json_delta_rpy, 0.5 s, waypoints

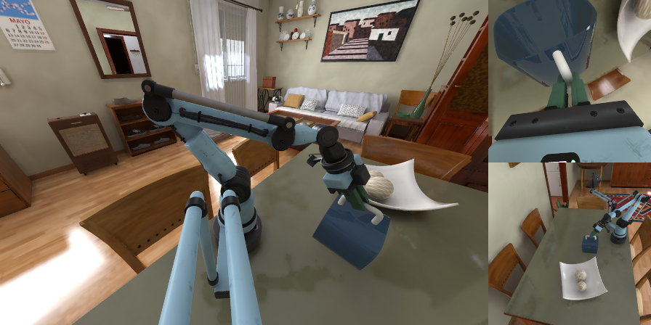R 320 -55 927, 56 -19 -80, 70 62 35, 13. Camera 4 -350 1235, 4 86 -52, 100 -5 0

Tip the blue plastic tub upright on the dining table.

{"arm": {"position": {"x": 14.6, "y": -51.9, "z": 15.8}, "rotation": {"roll": 18.7, "pitch": 6.8, "yaw": -9.3}, "grip": 0.00}}
